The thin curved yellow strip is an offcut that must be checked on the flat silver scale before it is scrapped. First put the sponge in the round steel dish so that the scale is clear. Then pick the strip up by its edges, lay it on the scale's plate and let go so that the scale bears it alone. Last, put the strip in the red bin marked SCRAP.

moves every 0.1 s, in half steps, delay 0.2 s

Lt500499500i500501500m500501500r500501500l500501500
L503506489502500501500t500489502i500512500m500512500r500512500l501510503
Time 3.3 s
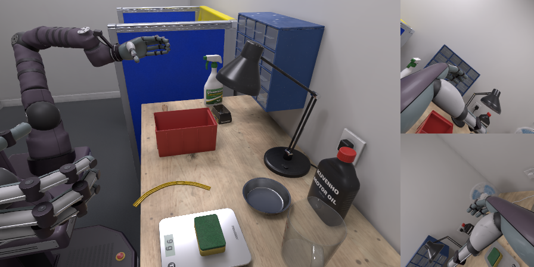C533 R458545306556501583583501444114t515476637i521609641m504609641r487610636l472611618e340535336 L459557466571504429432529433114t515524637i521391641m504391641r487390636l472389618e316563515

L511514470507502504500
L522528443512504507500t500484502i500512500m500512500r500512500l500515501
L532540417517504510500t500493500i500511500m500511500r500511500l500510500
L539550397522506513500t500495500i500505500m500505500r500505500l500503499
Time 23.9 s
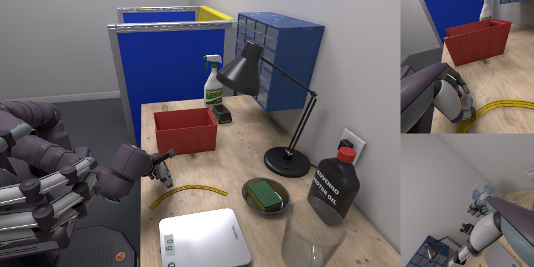C533 R458545306556501583583502444114t515476637i521609641m504609641r487610636l472611618e339535336 L476647399540591512528500404007t516475622i516441623m507466576r491467569l478468561e372575377

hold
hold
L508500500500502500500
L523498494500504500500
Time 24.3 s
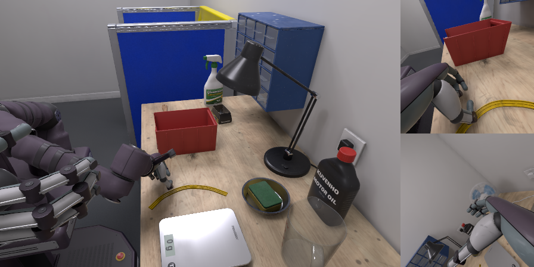C533 R458545306556501583583502444114t515476637i521609641m504609641r487610636l472611618e339535336 L476647399540591512528500404013t516479622i516437623m507465580r491468570l478468563e372575377

L545498488499506498500
L561498482499508498500
L566502483499508498500
L558506485499508498500
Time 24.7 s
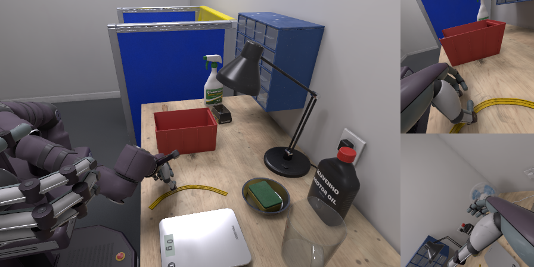C533 R458545306556501583583502444114t515476637i521609641m504609641r487610636l472611618e339535336 L482647397541591511526500403013t516479622i516437623m507465580r491467570l478468563e376577377

L541512489499506498500
L521520494
L508524498
L502526499
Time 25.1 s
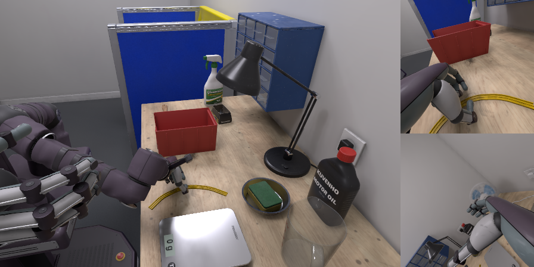C533 R458545306556501583583502444114t515476637i521609641m504609641r487610636l472611618e339535336 L490649395542590510523500403013t516479622i516437623m507465580r491468570l478468563e383580378

L501522502
hold
hold
hold
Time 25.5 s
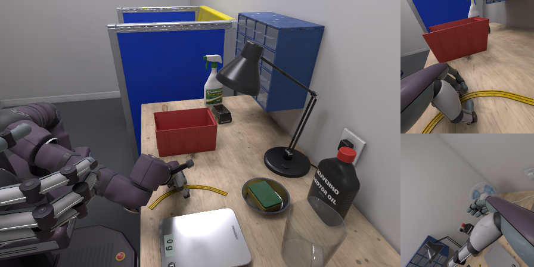C533 R458545306556501583583502444114t515476637i521609641m504609641r487610636l472611618e339535336 L491652395542590510522500402013t516479621i516437623m507465580r491468570l478468563e383582377

Lt500495500i500505500
hold
Li501505500
Li501505500
hold
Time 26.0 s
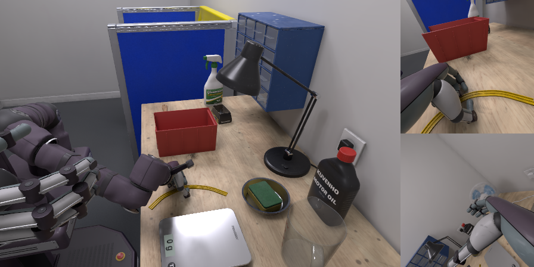C533 R458545306556501583583502444114t515476637i521609641m504609641r487610636l472611618e339535336 L491652395542590510522500402007t516475621i516441623m507465580r491468570l478468563e383582377

Lt500498500i500505500
Lt500497500i500505500
Lt500496500
Lt500498501i501504501
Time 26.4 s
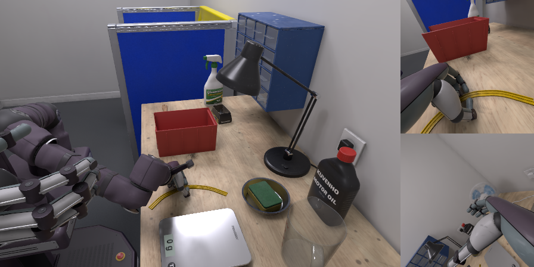C533 R458545306556501583583502444114t515476637i521609641m504609641r487610636l472611618e339535336 L491652395542590509522500402003t517474621i517446622m507465580r491468570l478468563e383582377

Lt499499500i500501499r500500499l500500499
Lt500497499i501503498m500500496r500500496l500500497
hold
L499502502t500496499i501505498m500500496r500500496l500499497
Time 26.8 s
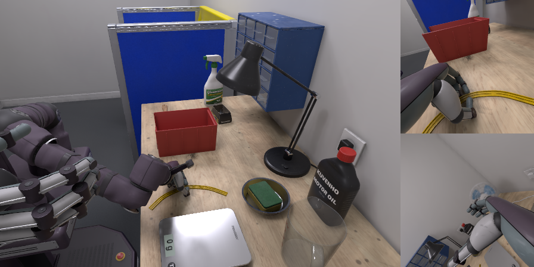C533 R458545306556501583583502444114t515476637i521609641m504609641r487610636l472611618e339535336 L490652395542590510522500402001t517472622i517447623m507465580r491467570l478468562e383582377

L499496502m500500496r500499496l500499497
L499490502
L499486502m500500496r500499497l500499497
L499480502t499498499i500504498m500500497r500499497l500499497
